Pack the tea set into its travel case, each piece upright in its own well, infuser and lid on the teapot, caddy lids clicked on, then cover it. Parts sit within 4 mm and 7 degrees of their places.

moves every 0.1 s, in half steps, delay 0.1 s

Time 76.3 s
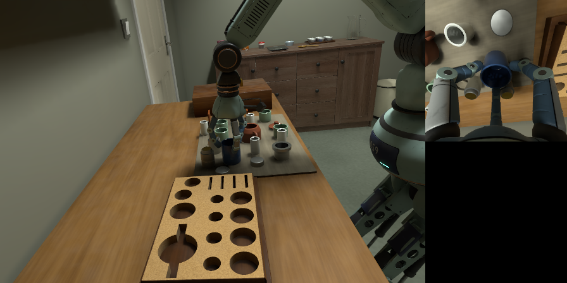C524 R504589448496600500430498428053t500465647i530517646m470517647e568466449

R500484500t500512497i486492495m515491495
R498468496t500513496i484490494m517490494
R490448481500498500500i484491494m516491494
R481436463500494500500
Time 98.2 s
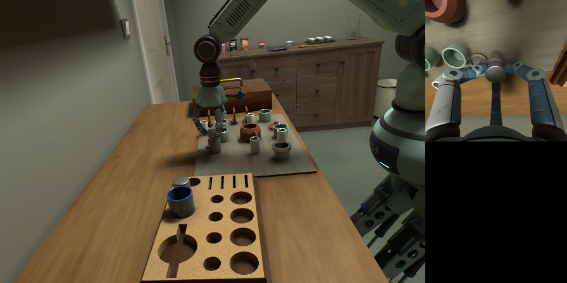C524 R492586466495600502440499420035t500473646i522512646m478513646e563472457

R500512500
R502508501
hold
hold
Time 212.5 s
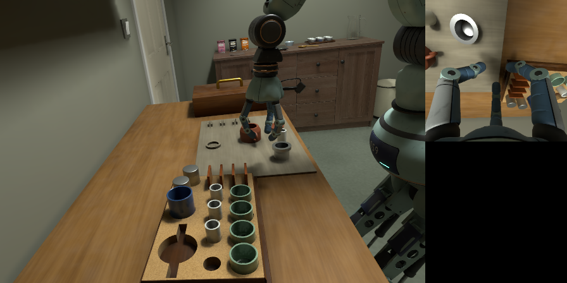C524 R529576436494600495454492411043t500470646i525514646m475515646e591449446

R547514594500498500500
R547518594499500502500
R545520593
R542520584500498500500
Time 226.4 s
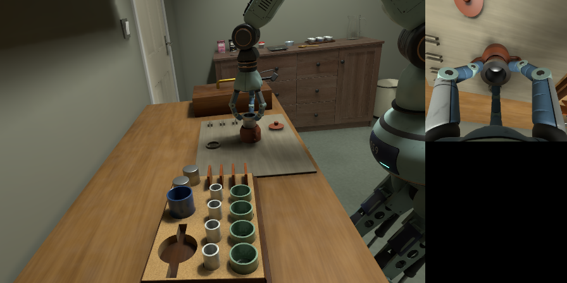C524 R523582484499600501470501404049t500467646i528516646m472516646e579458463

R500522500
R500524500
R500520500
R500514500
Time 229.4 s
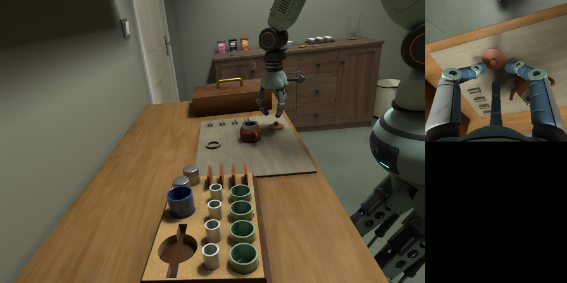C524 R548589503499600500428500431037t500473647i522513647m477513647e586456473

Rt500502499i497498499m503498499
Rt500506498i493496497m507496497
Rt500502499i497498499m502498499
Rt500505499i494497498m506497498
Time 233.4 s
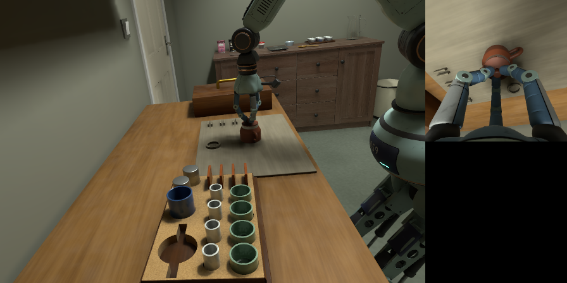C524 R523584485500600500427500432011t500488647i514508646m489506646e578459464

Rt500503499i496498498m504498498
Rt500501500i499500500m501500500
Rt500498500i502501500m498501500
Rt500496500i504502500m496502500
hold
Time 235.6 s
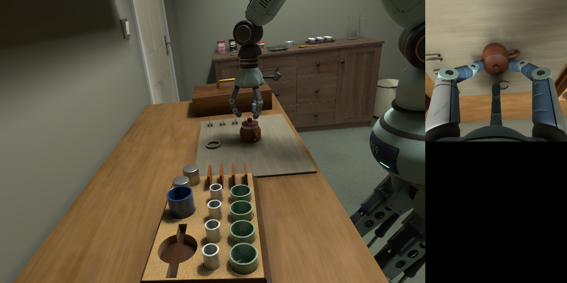C524 R523579485496600494448492415053t500465647i530517647m470517647e582456465

R500496500497486503500t500495500i505503500m495503500
R500496500497484503500
R500496500497484503500t500495500i504502500m495503500
R502498501497486503500m497502500
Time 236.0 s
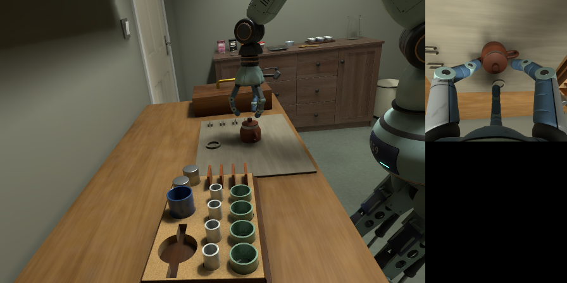C524 R523578485494599491459489410064t500460647i535520647m465520647e583456465

R502498501497486503500t500495500i504502500m496502500
R500498500496486505500m497502500
R500502500497488503500t500495500i505503500m495503500
R500506500499490502500
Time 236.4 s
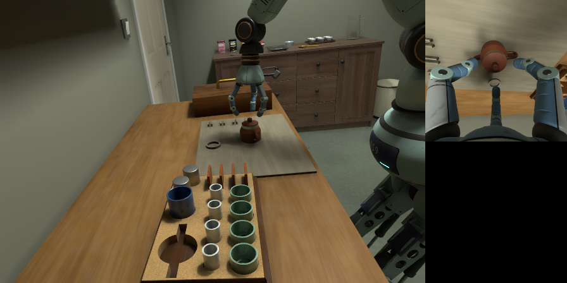C524 R523578485492599487469486406073t500455647i538522647m461522647e583455466

R500508500499492502500t500495500i505503500m495503500
R500510500499494502500m497502500
R500508500499496502500
hold
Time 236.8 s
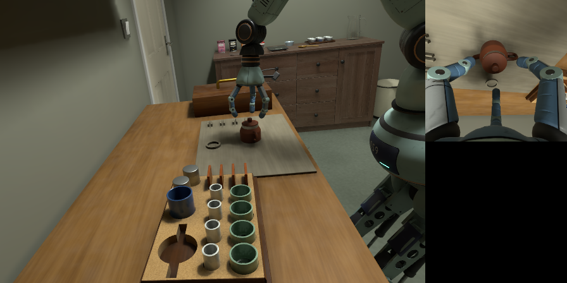C524 R523580485492599486474484405084t500450647i543525647m457525647e582456467

R500502500
hold
hold
R500510500
R500520500
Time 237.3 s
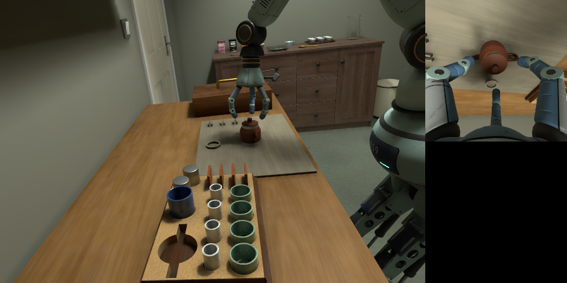C524 R523580485491599486475484405085t500449647i544525647m456525647e582457467

R501534498
R501542498
R500542500
R500534500t500506500i495497500m505497500
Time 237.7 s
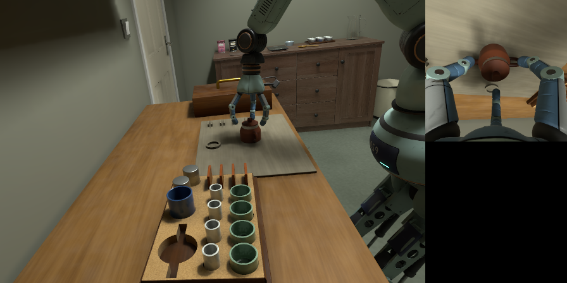C524 R523588485492599486475484405085t500449647i544525647m456525647e577461469

R500528500t500502500i498499500m502499500
R500522500t500508499i490494499m510494499
R500514500t500505500i496498500m504497500
Rt500505500i496498500m504497500
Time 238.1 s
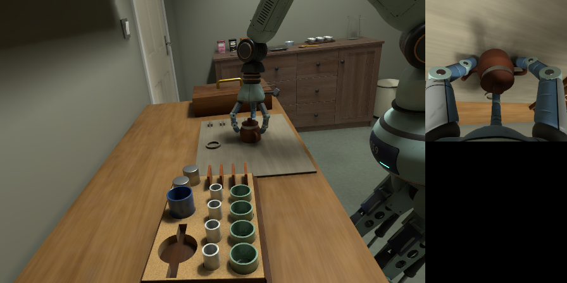C524 R523594485492599486475484405072t500455647i538522646m462522647e575463470

Rm501499500
Rt500507498i490494498m510494498
R500498500t500514497i482489495m519489495
R498486496t500518495i477487492m524486492
R496472486i478488493
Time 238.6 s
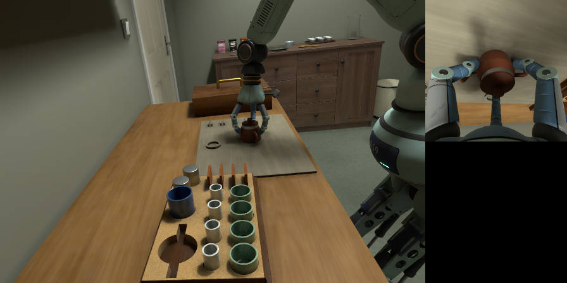C524 R523593485492599486475484405066t500459646i535519646m464520646e575463470

R487462463500502500500i478489493
R479456441500504500500
R470456423500506500500
R467462412500506500500
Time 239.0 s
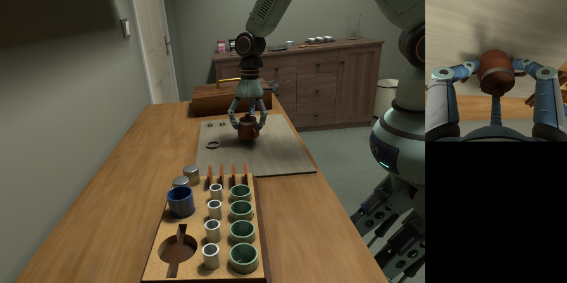C524 R519585475491599486473484405065t500460646i535519646m465520646e579458463

R463466404500506500500
R463468404499506502500
R463470404499508502500
R465474405498508499500
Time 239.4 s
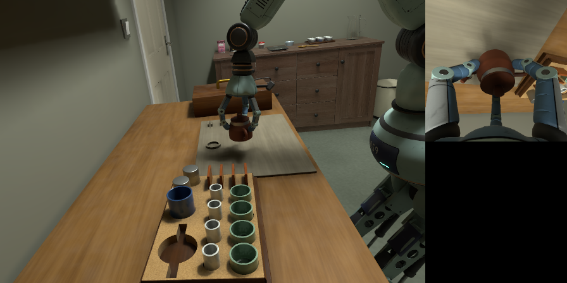C524 R511578455490599487468485407065t500460646i535519646m465520646e579457454

R464476402498508499500
R464478402499506502500
R464480402499506502500
R464480402499508502500
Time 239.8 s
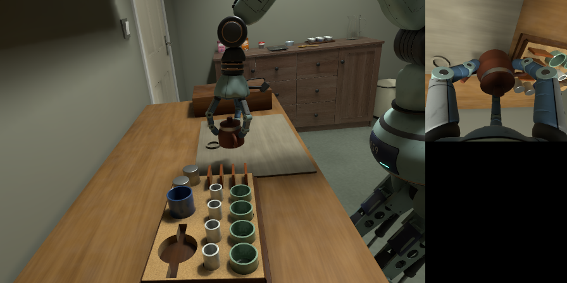C524 R503573433490599488463485408065t500460646i535519646m465520646e577458445

R464482402499508502500t500516496i477490493
R463484401498508499500
R464488402498506499500
R463490401499506502500
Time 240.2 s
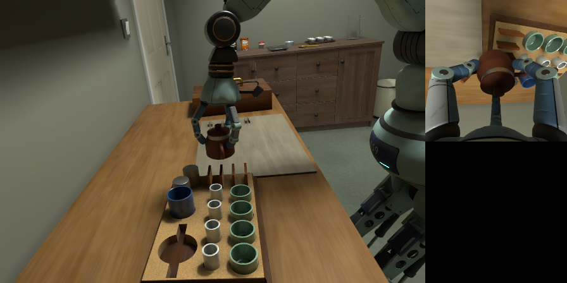C524 R495569412490599489457486411065t500460646i535520646m464520646e572463436

R464490402499508502500
R464492402499508502500
R464496402499508502500
R464500402500506500500
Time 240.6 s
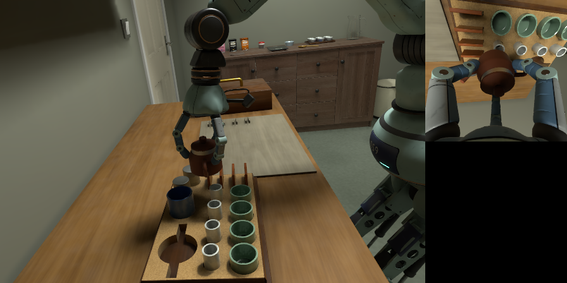C524 R487568391489599490452485414065t500460646i535520646m464520646e567473426

R464504402500506500500
R464512402499508502500
R465522405499508502500
R468532411499506502500
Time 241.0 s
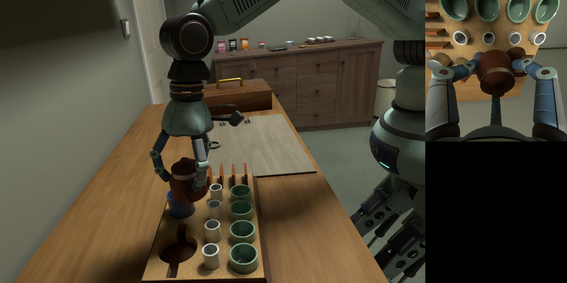C524 R479570369488599491447486416065t500460646i535520646m464520646e559490413

R474546434499504502500
R485554459
R493548481
R497534495
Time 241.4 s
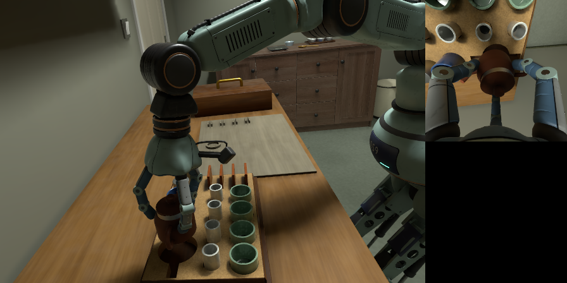C524 R475580356488599491445486418065t500460646i535520646m464520646e556508406

R497516500
R499504502
hold
hold
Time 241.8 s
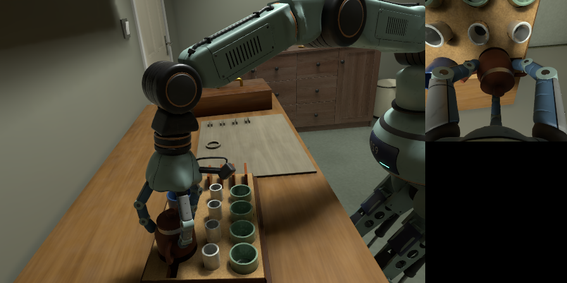C524 R474584356488599491445486418065t500460646i535520646m464520646e556509406

R500500500497500500500
R500504500496502502500
R502512501
R500516500
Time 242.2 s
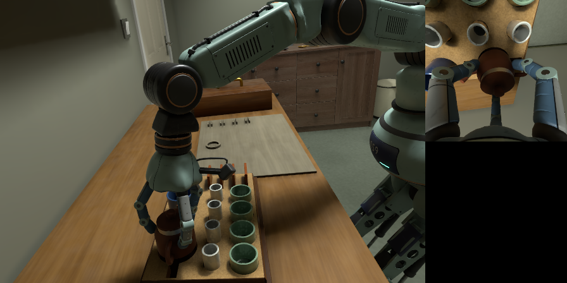C524 R474585356487599489444484419065t500460646i535520646m464520646e556507406

R500518500
R500518500
R500516500
R500514500
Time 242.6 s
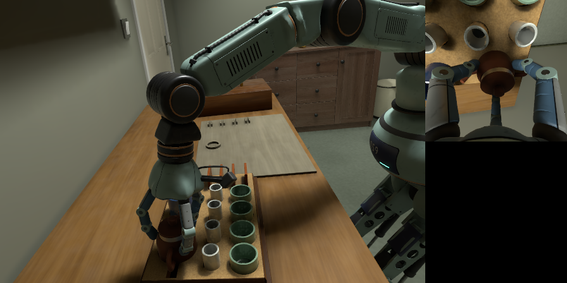C524 R474589356487599489444484419065t500460646i535520646m464520646e555509406

hold
hold
hold
hold
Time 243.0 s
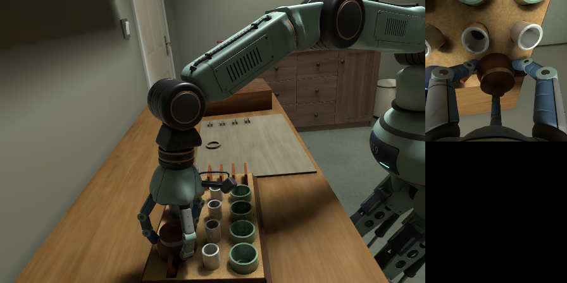C524 R474590356487599489444484419065t500460646i535520646m464520646e555510406

R500500500t500512498i483492496m518491495
Rt500504499i494497499m506497499
Rt500499500i501501500m499500500
Rt500497500i502502500m497501500
Rt500496500i504502500m496502500
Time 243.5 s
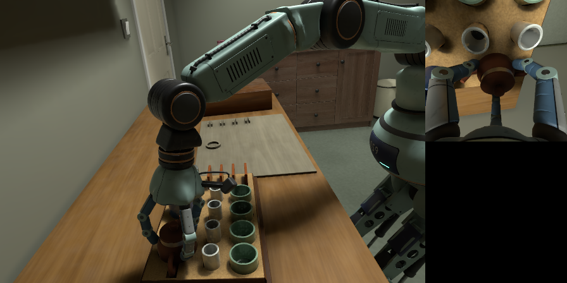C524 R474591356487599489444484419068t500458646i536520646m463521647e555510406

Ri503502500
Ri503502500
Rt500499500m499501500
R500498500t500497500i503502500m498502500
R500482500
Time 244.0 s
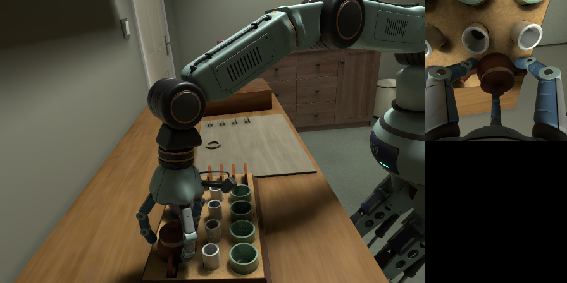C524 R474590356487599489444484419076t500454646i540523646m460523647e555510406

R502464504
R504446524500502500500
R507438548500504500500
R511440574500510497500
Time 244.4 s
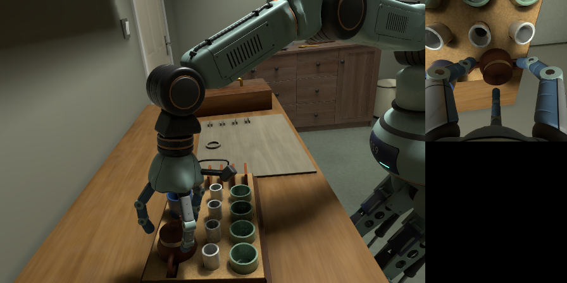C524 R475582359486598489444483419080t500452646i542524646m458524647e557499410

R514452592500516497500t500501500i499499500m501500500
R515464601501520496500t500506500i493496500m507496500
R516470605503520497500t500505500i496498500m504498500
R516474605501520498500t500506500i493496499m507496499
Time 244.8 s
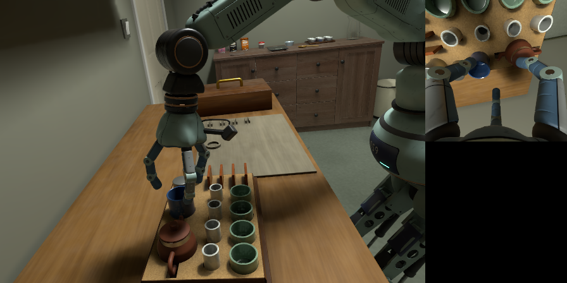C524 R478572380487599491434484427073t500455646i539522646m461522647e561481422

R517476608501520498500i497499500m503498500
R515480607501520496500t500505499i493496499m507496499
R516482605501520496500t500503500i498499500m502499500
R516484605503520497500t500505499i494497499m506496499
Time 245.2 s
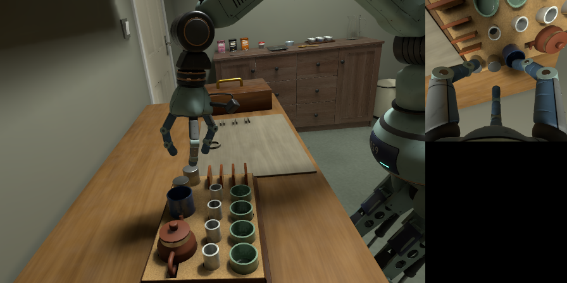C524 R482567403487599493423485438061t500461646i533519646m467519646e566470433

R515484607501520498500t500503501i498499501m502499501
R515486609501520498500t500502500i496498500m504498500
R515488609501520498500t500508499i490494498m510494498
R517488608501520498500t500501500i499499500m501499500
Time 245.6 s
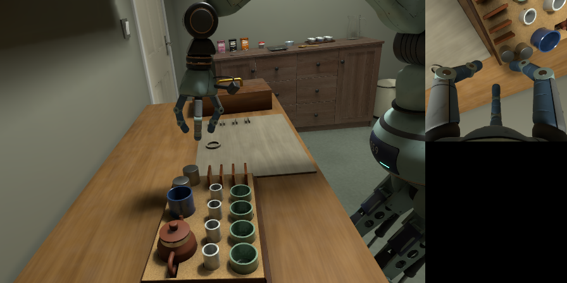C524 R485564427487599495415486450053t500464646i529517646m471517646e571464443

R517488608503522497500t500506499i494496498m507496498
R515490607503522500500t500502501i501500501m499501501
R517492608503520500500t500503500i496498500m504498500
R517492608501520498500t500502501i499500502m500500502
